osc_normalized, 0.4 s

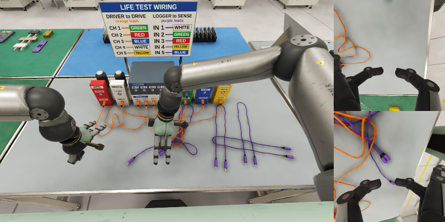R 406 25 105, -21 21 -95, -97 -12 19, 27, tips 0 -26 129, 23 99 133, 0 19 131, -23 99 133. L 376 310 133, 16 17 -97, -93 35 -10, 24, tips 0 21 129, 23 -102 129, 0 -20 131, -23 -103 129. Base. Head -2 53. Camera 129 -1 695, 60 -2 -80, -3 -100 0

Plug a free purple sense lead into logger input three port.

[-0.092, 0.001, -0.131, -0.125, -0.142, 0.669, 0.68, 0.000, 0.008, -0.006, 0.000, 0.000, 0.000, 0.000, -0.020, -0.007, 0.000, 0.000, 0.000, 0.000, 0.000, 0.000, 0.000, 0.000, 0.000, 0.63, 0.000, 0.000, 0.000, 0.000, 0.000, 0.000, 0.000, 0.000, 0.000, 0.000, 0.000, 0.000, 0.000, 0.000, 0.000, 0.000, 0.000]
